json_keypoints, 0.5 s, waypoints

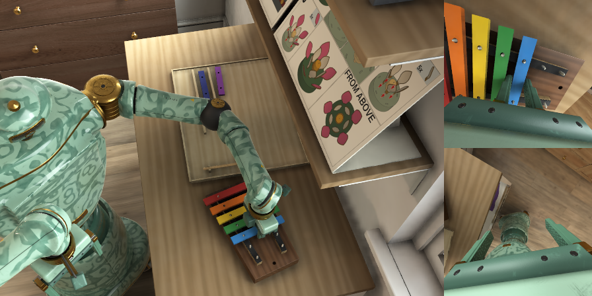R 418 -141 290, 0 0 -100, 0 -100 0, 110. L 622 274 58, 0 0 -100, 89 -46 0, 26. Base. Camera 867 -207 1206, -35 46 -82, 79 61 0
{"right": {"points": [417.9, -140.5, 409.8, 417.6, -75.6, 289.8, 417.6, -205.6, 289.9]}, "left": {"points": [622.1, 274.6, 178.1, 642.1, 263.9, 58.1, 601.2, 284.9, 58.2]}, "base": [0.0, 0.0, 0.000]}

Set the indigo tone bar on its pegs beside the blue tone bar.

{"right": {"points": [417.4, -140.5, 410.2, 417.2, -75.5, 290.2, 417.2, -205.5, 290.3]}, "left": {"points": [608.7, 282.9, 208.1, 628.9, 272.6, 88.1, 588.1, 293.8, 88.2]}, "base": [0.1, 0.2, -0.001]}
